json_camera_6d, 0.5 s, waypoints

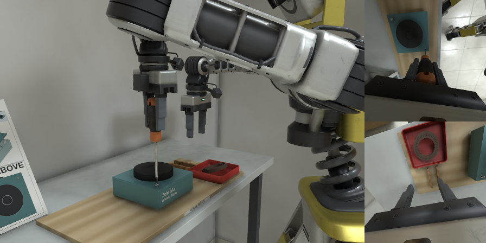R 44 33 1045, -1 98 20, -56 16 -81, 60. L -62 4 742, 0 98 19, 62 15 -77, 33. Base. Camera 368, 0 -98 -19
{"right": {"position": [0.044, 0.033, 1.045], "rotation": [0.826, 0.119, -0.551, -0.564, 0.162, -0.810], "gripper": 0.060}, "left": {"position": [-0.062, 0.004, 0.742], "rotation": [0.783, -0.123, 0.610, 0.623, 0.151, -0.768], "gripper": 0.033}, "base": [0.000, 0.000, 0.000]}

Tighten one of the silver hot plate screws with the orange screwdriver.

{"right": {"position": [0.044, 0.033, 1.046], "rotation": [0.826, 0.119, -0.551, -0.564, 0.161, -0.810], "gripper": 0.060}, "left": {"position": [-0.062, 0.010, 0.743], "rotation": [0.652, -0.149, 0.744, 0.758, 0.126, -0.640], "gripper": 0.023}, "base": [0.000, 0.000, 0.000]}
